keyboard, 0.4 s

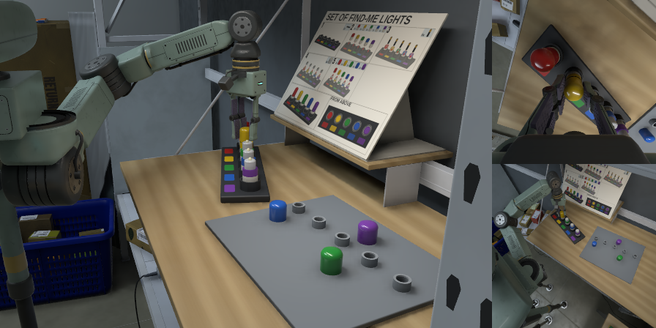R -1 291 1072, 0 100 0, 77 0 -64, 30. Base. Camera 376, 0 33 94, 100 1 0

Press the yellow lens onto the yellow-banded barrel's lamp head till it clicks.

> f1 x8
